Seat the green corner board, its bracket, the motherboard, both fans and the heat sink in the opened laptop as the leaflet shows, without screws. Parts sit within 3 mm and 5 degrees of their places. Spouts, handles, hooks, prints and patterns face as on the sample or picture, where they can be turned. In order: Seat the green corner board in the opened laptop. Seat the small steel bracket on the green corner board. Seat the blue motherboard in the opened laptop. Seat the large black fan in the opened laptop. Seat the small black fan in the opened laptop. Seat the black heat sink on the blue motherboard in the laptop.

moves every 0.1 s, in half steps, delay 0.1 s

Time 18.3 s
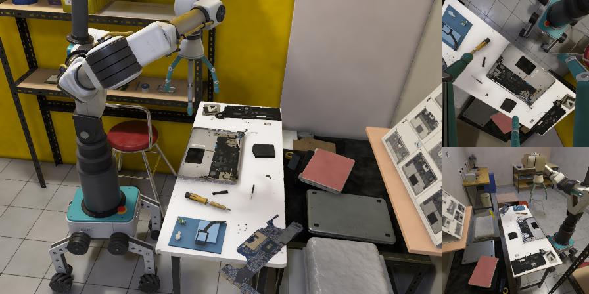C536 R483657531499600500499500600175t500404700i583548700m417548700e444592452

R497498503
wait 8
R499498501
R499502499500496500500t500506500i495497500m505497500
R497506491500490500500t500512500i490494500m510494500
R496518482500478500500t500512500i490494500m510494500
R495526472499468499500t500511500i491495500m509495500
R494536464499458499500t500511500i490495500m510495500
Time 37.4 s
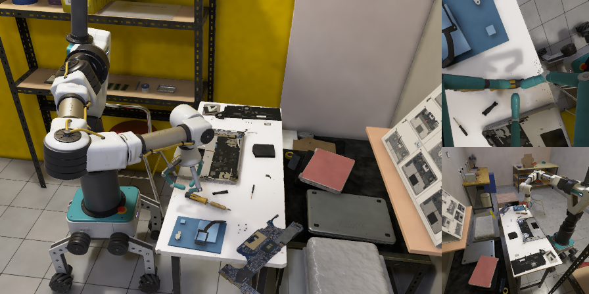C536 R482725485501600501456500590019t500484667i514508667m486508668e416637426

R485496426499548501500
R485496426500548500500
R485496426500550500500
R487498425499550499500e439526500
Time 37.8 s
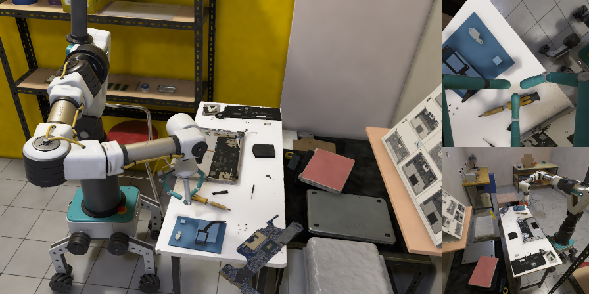C536 R480725473500600501483499599019t500484667i514508667m486508668e406641425

R485498426497550500500e445528500
R488498437499542501500
R491496462
hold
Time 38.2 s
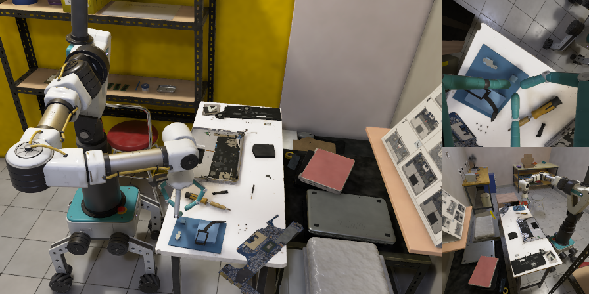C536 R478725461500600500511500599019t500484667i514508667m486508668e396645424

hold
R499498501
R499498501499500499500
hold
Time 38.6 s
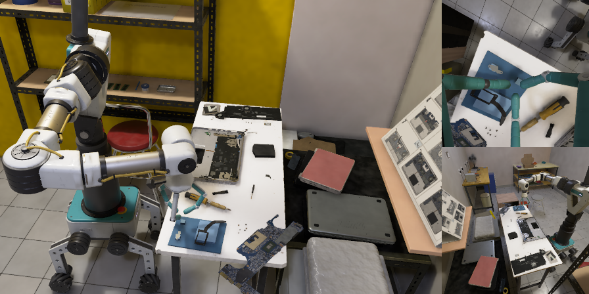C536 R477725458500600500516500599019t500484667i514508667m486508668e395646424

hold
R495498480500516500500
R491502456500530500500
R488514437500542500500
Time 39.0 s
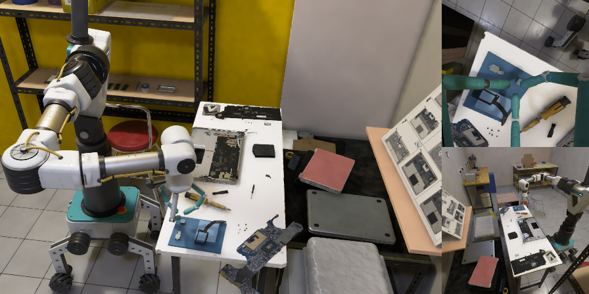C536 R477725457500600500519500598019t500484667i514508667m486508668e395646424

R486524436500542500500
R490526449500534500500
R492524466500524500500
R495514480
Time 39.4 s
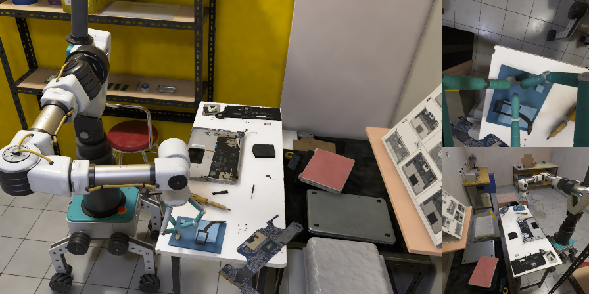C536 R476729447500600501540500592019t500484667i514508667m486508668e390648425

hold
hold
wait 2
R497506506497494500500
R497516506497488500500
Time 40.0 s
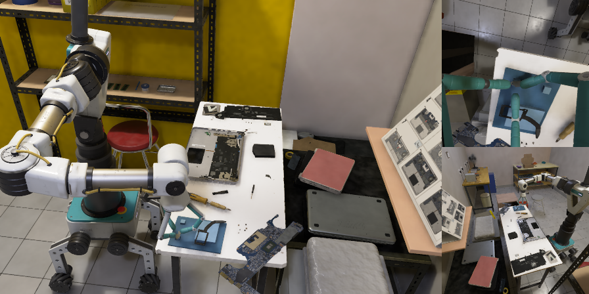C536 R475731445500600500544500590019t500484667i514508667m486508668e389648425

R497524506497486500500
R498526504
R497520503
R499512501
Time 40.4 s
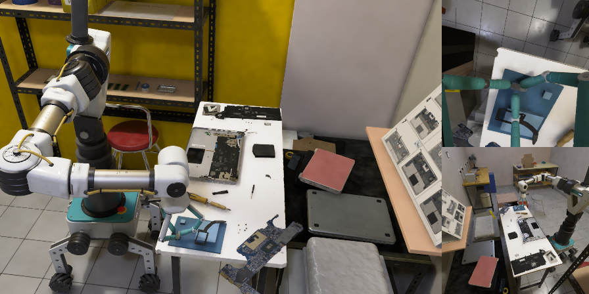C536 R475734445500600499538501592019t500484667i514508667m486508668e390647425

R499504501
hold
hold
Rt500505500i496498500m504498500
hold
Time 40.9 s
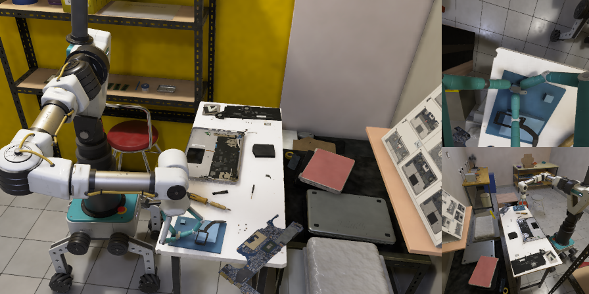C536 R475736445500600499538501593019t500484667i514508667m486508667e390647425

Rt500505500i496498500
Rt500500501i500500501m500500501
Rt500500499i498499499m502499499
hold
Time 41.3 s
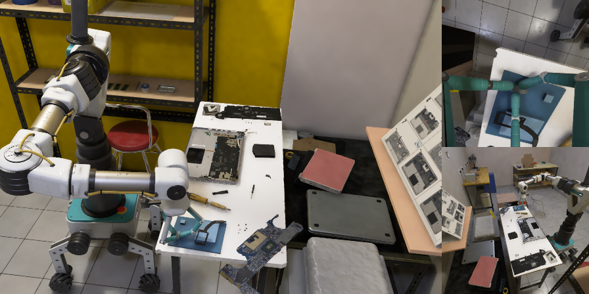C536 R475736445500600499538501593011t500489667i511506668m489507667e390647425

Rt500501499
hold
Ri498499499
hold
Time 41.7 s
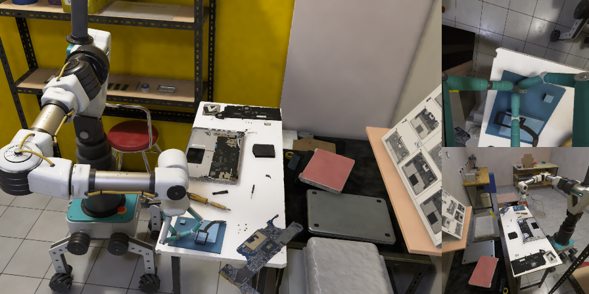C536 R475736445500600499538501593011t500489666i511506667m489506667e390647425

hold
R499496501
R499492501
R499484501e496506501
R498476504e496508501
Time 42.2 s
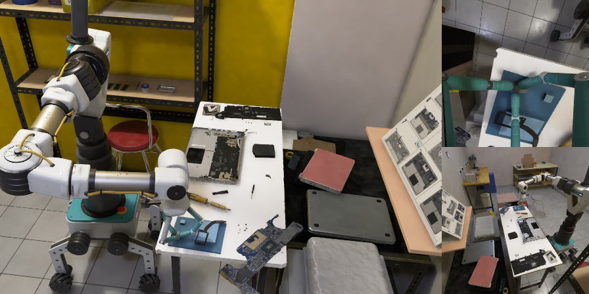C536 R475736445500600499538501593011t500489666i510506667m489506667e390647425

R498466504500496500500
R498464504500492500500
R499466501500486500500
R499474501500484500500
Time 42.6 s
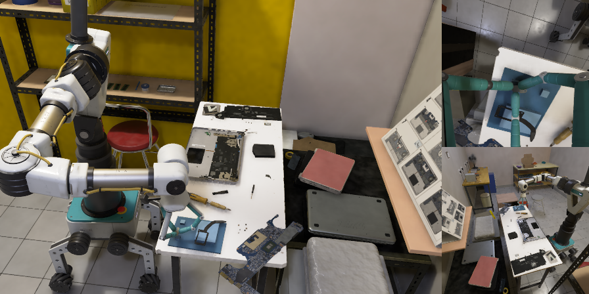C536 R475731446500600499535501594011t500489666i510506667m489506667e389648425

hold
R499490501500492500500
hold
R499496501
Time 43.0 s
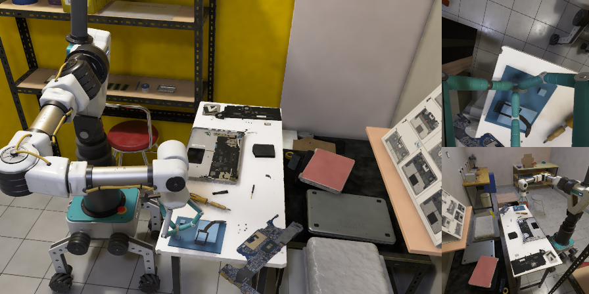C536 R475729445500600499529500596011t500489666i510506667m489506667e389648425

hold
hold
R498484510500496500500
R501474518500490500500
R505472537500478500500
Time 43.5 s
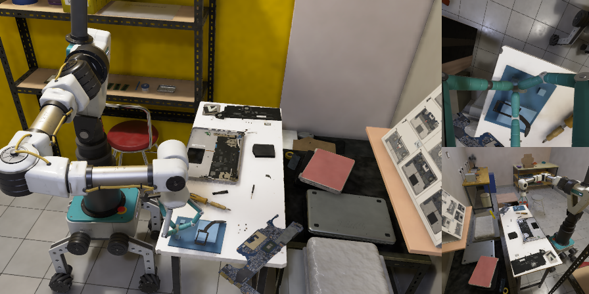C536 R475729445500600499528500596011t500489666i510506667m489506667e389648425

R507482551500468500500
R510492565500458500500
R511496575500454500500
R512496580500450500500
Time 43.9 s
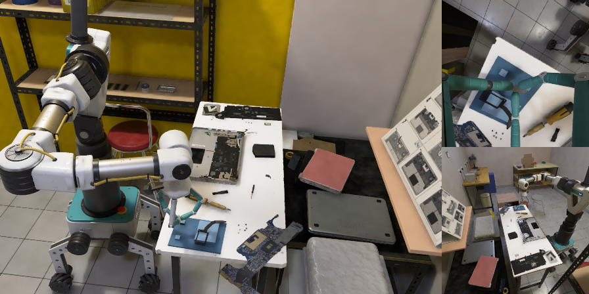C536 R477725454500600499510501599011t500489666i510506667m489506667e392647425

R513496581500450500500
R512496580500448500500
R512496580500448500500
R512498580500448500500
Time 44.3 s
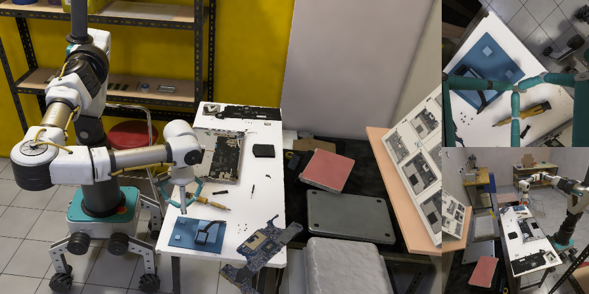C536 R479725466500600499482501598011t500489666i510506667m489506667e400643424

R511498581500450500500
R511498581500450500500
R512496580500450500500
R512498580501448501500e568474510
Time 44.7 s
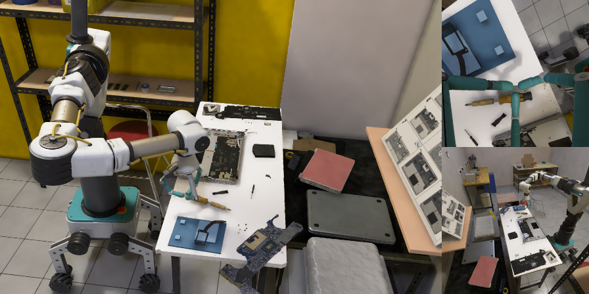C536 R481725479500600499454501589011t500489666i510506667m489506667e410640425

R512498580501448501500e569474515
R512496580503448500500e572472520
R511496581500450500500
R511498581500450500500
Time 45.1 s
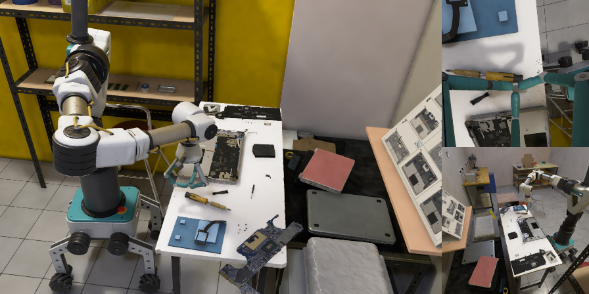C536 R483725492500600500430500572011t500489666i510506667m489506667e423635428

R512498580500450500500
R512498580500448500500
R512498580501448499500
R511498581501448499500
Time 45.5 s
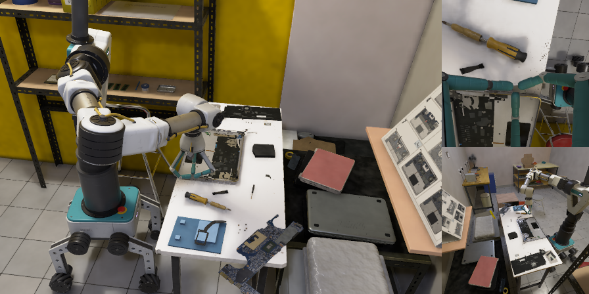C536 R485725505500600499413500549011t500489666i510506667m489506667e436631433

R512498580501450499500
R512496580500450500500e571482543
R512496580500450500500e569480547
R512496580500450500500
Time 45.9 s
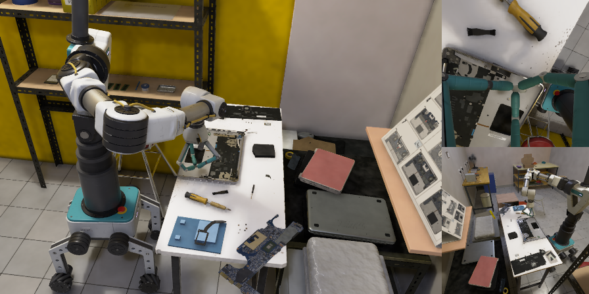C536 R487725517500600499403500522011t500489666i510506667m489506667e449629440

R511498581501450499500
R511498581501448499500
R512498580501448499500
R512498580500448500500
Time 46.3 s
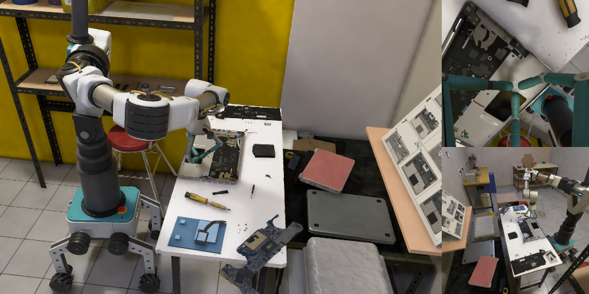C536 R489725530500600500400500494011t500489666i510506667m489506667e460626449

R512498580500450500500
R511498581500450500500e556498565
R511498581500450500500e552496564
R511498581501448499500e548496565
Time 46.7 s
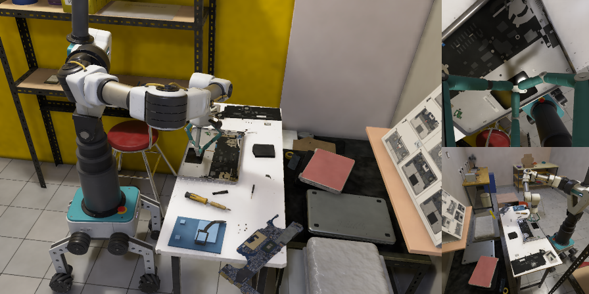C536 R491725541500600500405500469011t500489666i510506667m489506667e470625460

R512498580501448499500
R511498578501448499500
R511498578500450500500
R511496578500450500500
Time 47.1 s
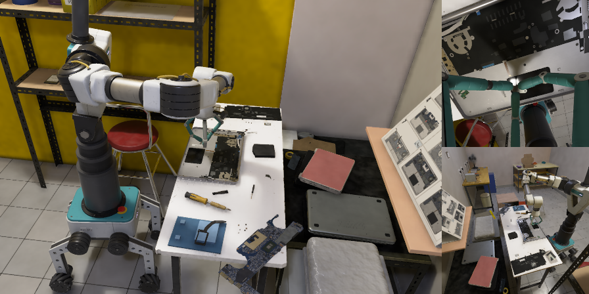C536 R493725556500600500420500440011t500489666i510506667m489506667e478625471

R512498580500450500500
R512498580500450500500
R512498580501448499500
R512500580501448499500
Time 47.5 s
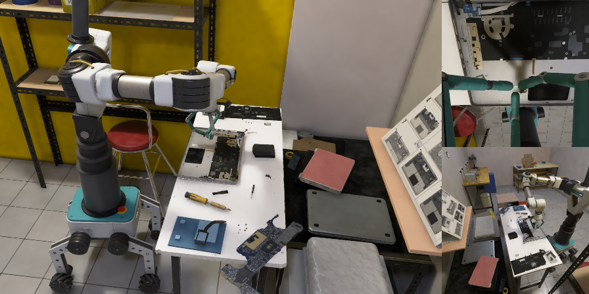C536 R495725568500600500440500420011t500489666i510506667m489506667e485626483

R511506578501450499500
R511518575501452499500e524516569
R509528571500456500500
R506530555500464500500
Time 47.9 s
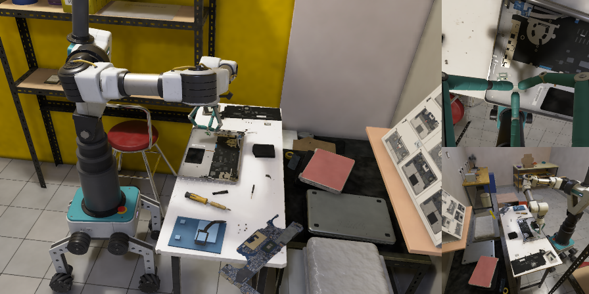C536 R497727581500600500465500406011t500489666i510506667m489506667e489628495

R505526540500476500500
R501514521500486500500
R501506510
hold
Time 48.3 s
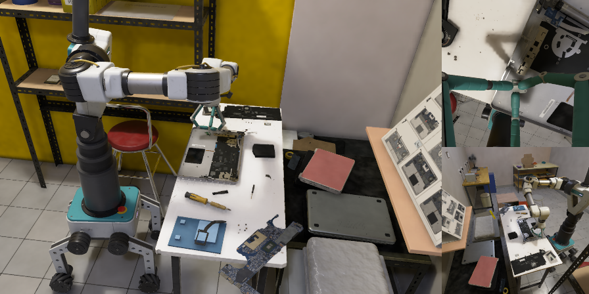C536 R498731587500600500479500402011t500489666i510506667m489506667e491631502

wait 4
R497500500
hold
hold
R499502501499502499500
R499508501
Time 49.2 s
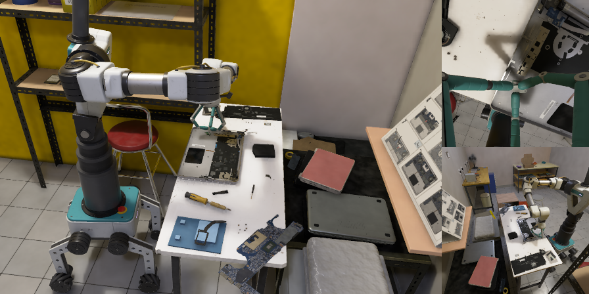C536 R498731587500600500479500402011t500489666i510506667m489506667e491631503

R499516501500506497500
R499522501500508497500
R499522501
R499520501500504500500
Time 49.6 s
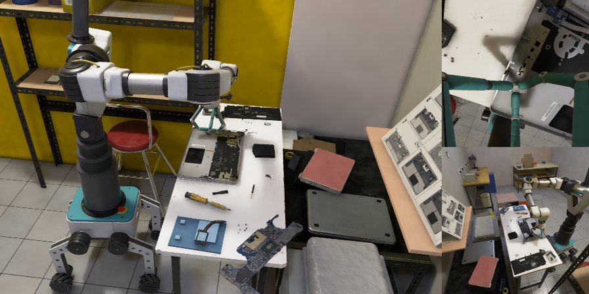C536 R499734587501600500476500403011t500489666i510506667m489506667e491632503

R499514501
R500508500500502500500
hold
R499500501t500501500
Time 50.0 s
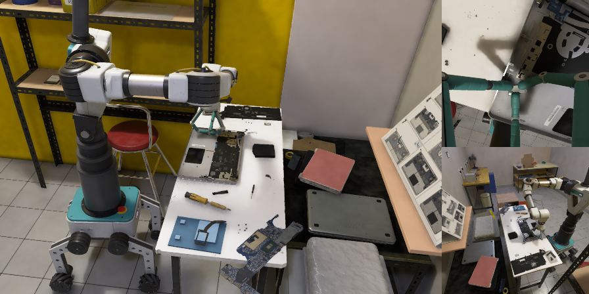C536 R499737587501600500475500403011t500489666i510506667m489506667e492634503

Rt500499500i499500499m501499500
Rt500497501i502501500m498501501
Rt500495501i504502501m497502501
Rt500496501i504502501
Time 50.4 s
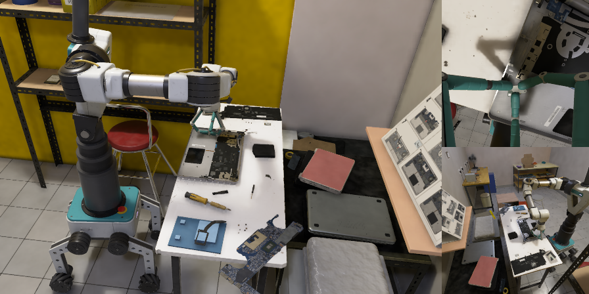C536 R499737587501600500474500403012t500488667i510506667m489506667e492634503

hold
Rt500499500
hold
Rt500498500
Rm499500500
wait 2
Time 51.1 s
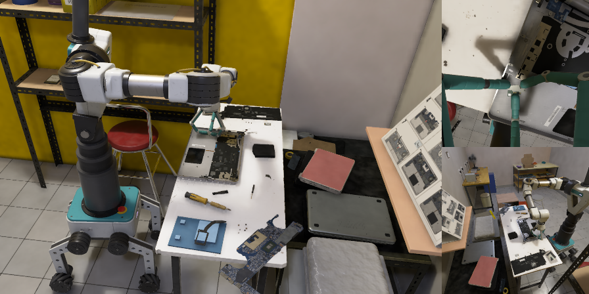C536 R499737587501600500474500403019t500484667i514508668m486508668e492634503

hold
R500488503
R500476503t500498501
R500456503
R499438501
R499424501t500501500
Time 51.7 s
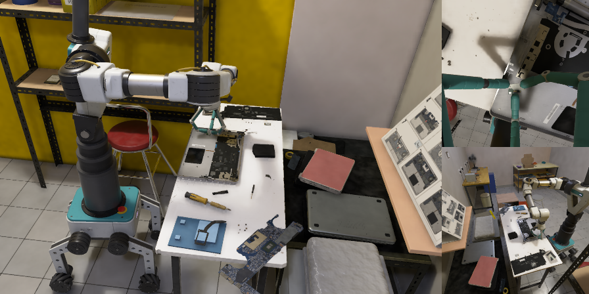C536 R499734587501600500474500403021t500482668i514508668m486508668e491633503

R496418501
R497430503
R496448501
R499470501
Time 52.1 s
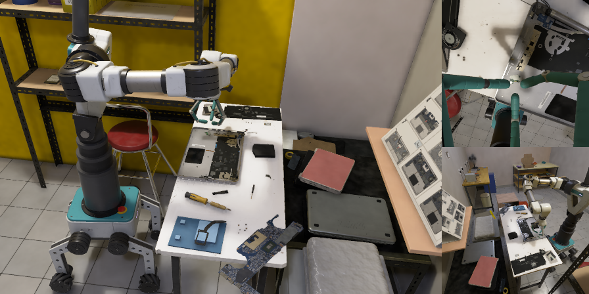C536 R499722587501600500474500403020t500483668i514508668m485508668e490626501

hold
hold
hold
hold
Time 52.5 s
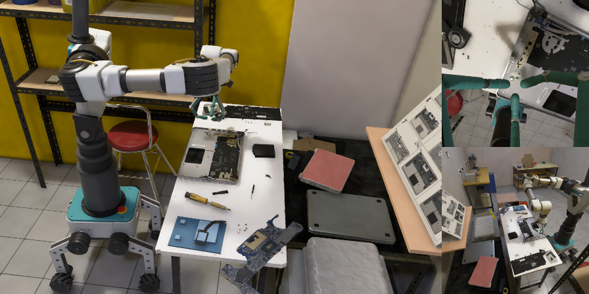C536 R499719587501600500474500403020t500483668i514508668m485508668e490625501

R502494490t500495500i505503500m496503500
R505490473t500489500i510506500m491506500
R513488441t500485507i513508507m487508507e483492444
R519492413t500484522i514508522m485508522e474494417
R526496385t500488528i510506527m490506527e463498397
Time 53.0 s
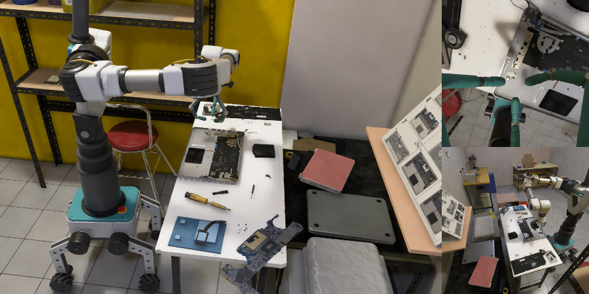C536 R500718583501600500474500403042t500472670i524514670m477514670e489624497

R529498371500498500500t500490519i508505519m492504519
R531498364t500484509i514508510m486508510
R531498361t500481503i517510504m483510504
R531498361t500480501i518510501m482510501
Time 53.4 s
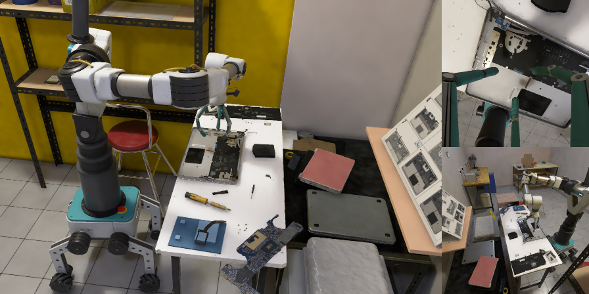C536 R505717563501600501475501403080t500453699i540523698m460523698e482624479

R531498361m489507500e435508402
R532498362497500500500t500494500i506503500
R532498362t500498500m498501500
R534496361497498500500
